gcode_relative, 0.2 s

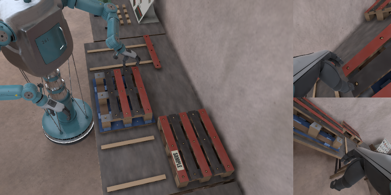R 420 -320 147, 0 1 -100, 95 30 0, 70, tips 15 4 125, 21 89 126, 4 89 125. L 541 230 139, 2 0 -100, -75 -66 -1, 69, tips 16 -5 124, 21 -89 125, 4 -88 125. Base. Camera 1136 -771 1245, -26 57 -78, 88 47 5

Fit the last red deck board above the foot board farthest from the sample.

T1 G91 G1 X0.0 Y0.0 Z0.0 A0.0 B0.0 C0.0 S69.5
T2 G91 G1 X-0.8 Y47.3 Z-4.3 A0.0 B0.2 C0.0 S69.0
